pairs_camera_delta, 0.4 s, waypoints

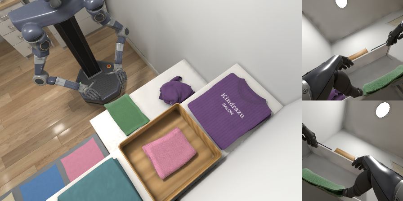R -372 -17 1348, 78 61 -15, 6 -31 -95, 79, tips 15 0 125, 22 93 126, 4 94 126, -13 95 122, -27 94 107. L -219 -120 1391, 36 90 -26, -4 30 95, 80, tips 15 1 125, 21 -94 126, 4 -94 126, -13 -95 122, -28 -94 107. Base. Camera 1286, 0 -37 -93

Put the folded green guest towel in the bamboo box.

R: position x=+0 y=+18 z=+45 grip=+1 thumb thumb_x=+0 thumb_y=+0 thumb_z=+0 index index_x=+0 index_y=+0 index_z=+0 middle middle_x=+0 middle_y=+0 middle_z=+0 ring ring_x=+0 ring_y=+0 ring_z=+0 little little_x=+0 little_y=+1 little_z=+0 | L: position x=+0 y=+18 z=+44 grip=-1 thumb thumb_x=+0 thumb_y=-1 thumb_z=+0 index index_x=+0 index_y=+0 index_z=+0 middle middle_x=+0 middle_y=+0 middle_z=+0 ring ring_x=+0 ring_y=+1 ring_z=+0 little little_x=+0 little_y=-1 little_z=+0 | base forward=+0 left=+0 turn_left=+0.0
